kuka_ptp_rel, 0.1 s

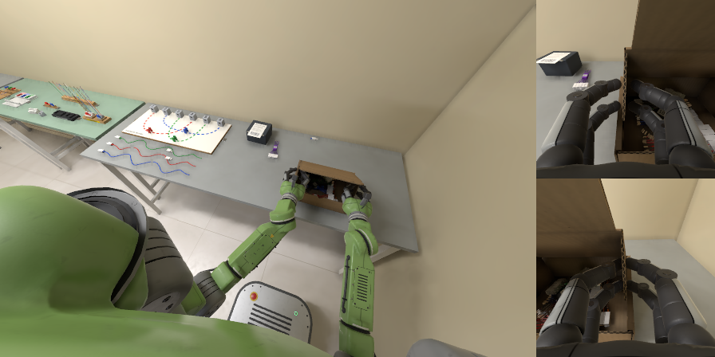R joints -3 -25 23 104 4 -29 101, 590 -181 121, 97 2 -22, 2 -100 0, 0, tips 18 -8 145, 18 6 146, -18 6 144, -18 -7 146. L joints -28 -22 28 95 -38 -43 150, 589 54 119, 97 0 -23, -1 -100 -2, 11, tips 18 13 146, 18 -14 146, -18 -15 146, -18 12 146. Torso joints 683. Base. Head 19 53. Camera 101 23 721, 57 19 -80, 32 -95 0

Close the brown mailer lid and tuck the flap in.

L: GRIP(22.3)
L: SET_middle({middle_x 0.0, middle_y 1.1, middle_z -0.1})
